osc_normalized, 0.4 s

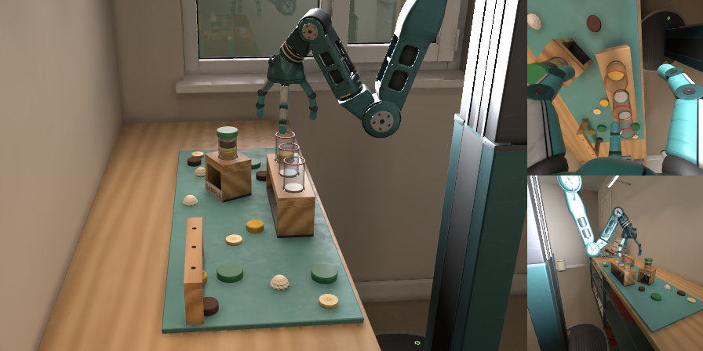R 384 -85 229, 2 0 -100, -74 68 -1, 134, tips 0 -73 153, 66 38 153, -66 38 153. Base. Camera 599 1333 703, -10 -91 -40, -99 11 0

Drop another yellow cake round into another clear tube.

[0.090, 0.071, 0.048, -0.035, -0.067, 0.110, -0.44, 0.000, 0.047, -0.003, -0.076, -0.044, -0.002, 0.076, -0.044, -0.002, 0.000, 0.000, 0.000]
